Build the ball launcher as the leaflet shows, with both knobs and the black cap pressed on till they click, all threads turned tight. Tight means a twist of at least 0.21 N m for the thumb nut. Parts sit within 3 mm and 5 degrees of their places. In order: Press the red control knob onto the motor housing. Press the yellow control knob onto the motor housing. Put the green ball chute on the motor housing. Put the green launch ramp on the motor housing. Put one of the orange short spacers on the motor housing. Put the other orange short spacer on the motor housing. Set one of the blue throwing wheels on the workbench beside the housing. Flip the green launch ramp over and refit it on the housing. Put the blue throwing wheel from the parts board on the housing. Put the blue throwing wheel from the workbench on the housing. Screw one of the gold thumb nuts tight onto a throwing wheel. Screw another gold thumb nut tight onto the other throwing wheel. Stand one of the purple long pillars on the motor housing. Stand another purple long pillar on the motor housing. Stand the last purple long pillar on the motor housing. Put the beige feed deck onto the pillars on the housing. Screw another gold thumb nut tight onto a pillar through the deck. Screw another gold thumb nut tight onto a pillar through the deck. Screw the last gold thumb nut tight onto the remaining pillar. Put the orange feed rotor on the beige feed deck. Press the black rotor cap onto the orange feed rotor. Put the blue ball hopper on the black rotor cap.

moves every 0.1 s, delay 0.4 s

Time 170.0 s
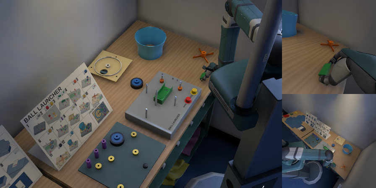C547 R593848605462592512529499596027t518517625i515573625m507545563e607715576

R496501501501477484500
R496501500502477484500
R496500499504477485500
R497501499505477485500
R497501498506478485500
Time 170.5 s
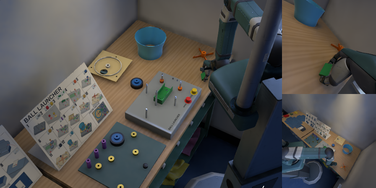C547 R593848605490600500491499600027t515517624i515573625m507545563e605708576

R497501498507480487500
R497501498507483489500
R498501499506486491500
R499502499505490493500
R499502499503493496500t501510499
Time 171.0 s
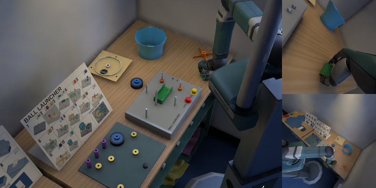C547 R593848605516598509453500588027t514517624i515573625m507545563e602707576

R499501499502496497500
hold
hold
R500501500500500500500
hold
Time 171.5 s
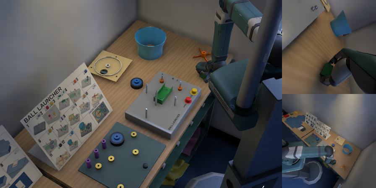C547 R592848605525594521437500577027t514517624i515573625m507545563e600709575

hold
Rt501505500i501495500
Rt500501500i500500501
Rt500498500i500502500
Rt500496500i500504500
R500500500t500493500i500508500m500499503
Rt501493500i501509500m500499506
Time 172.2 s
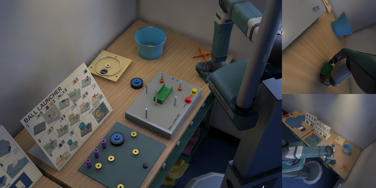C547 R592848605526594522436500576027t514517624i515574625m507545563e599709575

R500499500t501496500i501509500
Rt501500500i501503500m500500506
Ri500499500m500500506
hold
hold
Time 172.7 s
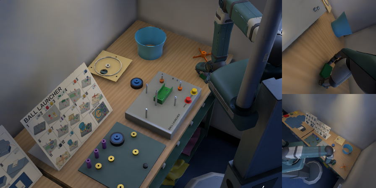C547 R592848604526594522436500576038t514510624i515583625m507544567e599709575

R502500502500501500500t500505500i500495500
R503500503t500504500i500495500
R502500502500501500500t500504500i500495500
Rt500504500i500495500
Ri500495500
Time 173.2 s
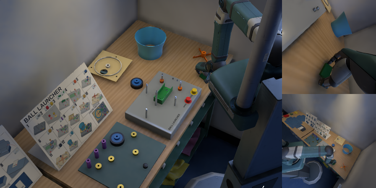C547 R592848604526594522436500577038t515511624i515583625m507544574e599709575

Rt500504500i500495500
Rt500500499i500499500
R500499500t500504499i500496499
R499495500t501508499i501492499m500500497
R497491499500499500500t501511499i501490498
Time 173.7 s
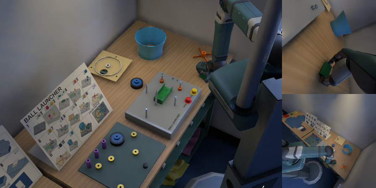C547 R593848605526594522437500577028t515516625i515575625m507544574e600709575

R489487495500497500500m500500497
R480484491500495500500t501511499i501489498m500500497
R469481486499493501500m500500497
R462479483499491501500m500500497
R458478481500490501500m500500497
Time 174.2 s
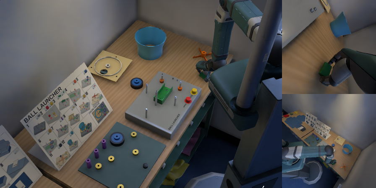C547 R592845605526594522436500577026t515517624i515574625m507544571e600707575

R456480480500489501500
R455481480499489501500t500511498m500500497
R456482480499490501500
R459485481499490501500
R464489483500491501500m500501498
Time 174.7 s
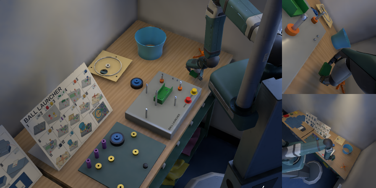C547 R575835597521594525425499567026t515517624i515573625m507544567e588697571

R472495487500493501500
R480500491500495500500
R489505495
R495506498
R499505499
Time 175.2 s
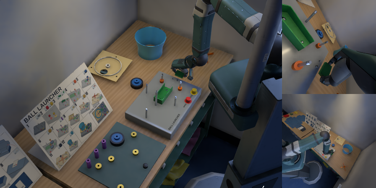C547 R555828588516595528415499553026t515517624i515573625m507544563e575689562

hold
R500501499500500500500
R500500500
hold
hold
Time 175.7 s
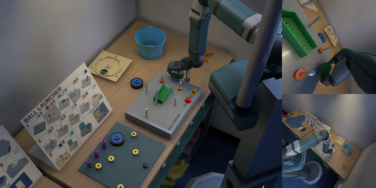C547 R551830587515595528413499550027t515517624i515573625m507545563e571691559

R500500500
R500502500500501501500
R499504500
R500505500500501501500
R500505500
R500506499
R500506499
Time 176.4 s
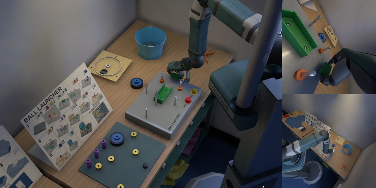C547 R551831587514595528414498550027t515517624i515573625m507545563e571691559

R500505500
R500504500
R500503500
hold
hold
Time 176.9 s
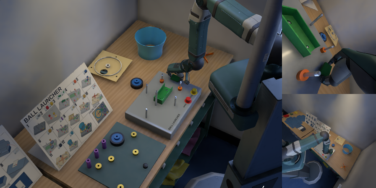C547 R551833587514595527414498551027t515518624i515573625m507545563e571694560

Rt501505499i501495499
Rt500499500i500499500
Rt500498500i500502500
Rt500496500i500504500
R500496500t500491500i500509500m500499503
R500492500t501490500i500509500m500499506
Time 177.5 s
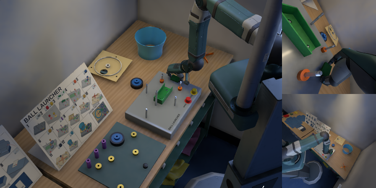C547 R551834587514595527414498551027t515517624i515574625m507545563e571695560

R500486500t501495500i500506500
R500484500i500502500m500500506
R500486500t500501500m500500506
R500491500
R500495500
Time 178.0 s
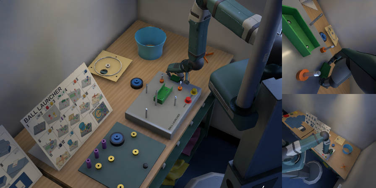C547 R551833587514595527414498551039t515509624i515583625m507544566e571694560

hold
hold
hold
R498492498t500506500i500495500
R494483496500498500500
